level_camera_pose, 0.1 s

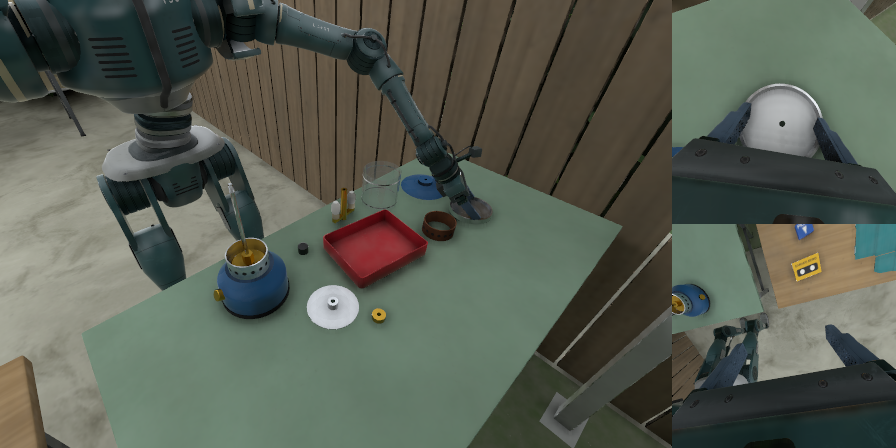R -552 116 230, 0 100 0, -76 0 -66, 110. L 380 549 728, 66 74 -10, -15 0 -99, 88. Base. Camera 570, 0 65 76, 100 0 0
R362529307500600500424500434110 L595637432566574490485500401088 B500500500

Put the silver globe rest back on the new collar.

L595635432566574490485500401091
